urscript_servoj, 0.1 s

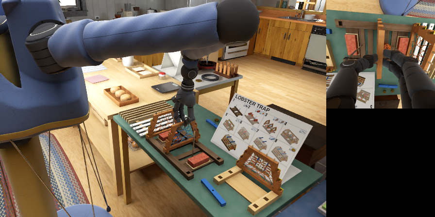R joints 108 40 -121 125 -63 1 71, 611 -180 963, -2 7 -100, -18 98 8, 8, tips 0 -17 176, 15 13 178, -15 13 178. Torso joints 774. Camera 96 -1127 1575, 35 82 -45, 92 -39 1
servoj([1.8827, 0.6988, -2.1194, 2.1823, -1.0945, 0.0238, 1.2405])
rq_move(242)
set_thumb([0.000, -0.017, 0.176])
set_index([0.015, 0.013, 0.178])
set_middle([-0.015, 0.013, 0.178])
set_torso([0.774])

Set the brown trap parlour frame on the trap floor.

servoj([1.8772, 0.6985, -2.1205, 2.1810, -1.0924, 0.0178, 1.2388])
rq_move(255)
set_thumb([0.000, 0.006, 0.165])
set_index([0.015, -0.006, 0.170])
set_middle([-0.015, -0.004, 0.170])
